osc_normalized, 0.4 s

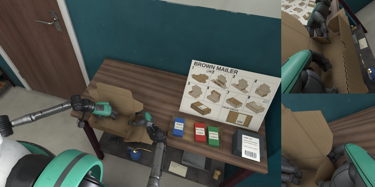R 492 -163 815, 1 90 -44, 100 0 0, 42, tips 15 18 125, 24 75 125, 6 75 125, -10 40 66, -21 39 60. L 455 -31 800, 20 0 -98, -37 93 -8, 45, tips 14 -16 124, 23 -76 125, 7 -76 126, -10 -40 66, -21 -39 59. Base. Camera -8 -387 1737, 58 21 -79, 33 -95 -1

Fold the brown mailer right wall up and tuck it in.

[0.000, 0.000, 0.000, 0.000, 0.000, 0.000, 0.19, 0.004, 0.001, -0.006, 0.000, 0.000, 0.000, 0.000, 0.000, 0.000, 0.000, 0.000, 0.000, 0.000, 0.000, 0.000, -0.009, -0.006, -0.019, 0.069, 0.037, -0.121, -0.04, 0.000, -0.016, 0.003, 0.000, 0.000, 0.000, 0.000, 0.000, 0.000, 0.000, 0.000, 0.000, 0.000, 0.000, 0.000, 0.000, 0.000, 0.000]
